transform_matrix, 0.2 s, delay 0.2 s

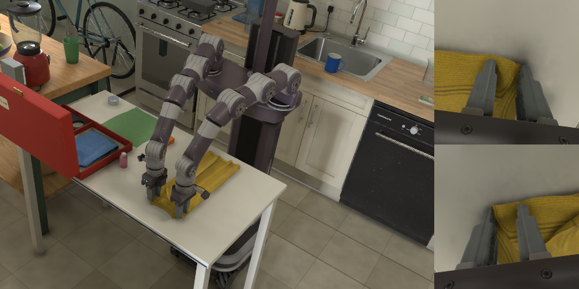R 576 -21 816, -1 0 -100, -100 0 1, 25. L 574 121 817, 1 0 -100, 100 0 1, 26. Base. Camera 1601 858 2048, -70 -42 -58, -59 80 12
right matrix: -0.001 -1.000 -0.013 0.576 -1.000 0.001 -0.005 -0.021 0.005 0.013 -1.000 0.816; gripper: 0.025
left matrix: 0.000 1.000 0.005 0.574 1.000 0.000 0.003 0.121 0.003 0.005 -1.000 0.817; gripper: 0.026
base: 0.000 0.000 0.000

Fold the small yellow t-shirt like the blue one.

right matrix: -0.001 -1.000 -0.009 0.572 -1.000 0.001 -0.001 -0.021 0.001 0.009 -1.000 0.812; gripper: 0.017
left matrix: -0.001 1.000 0.005 0.570 1.000 0.001 0.002 0.121 0.002 0.005 -1.000 0.814; gripper: 0.017
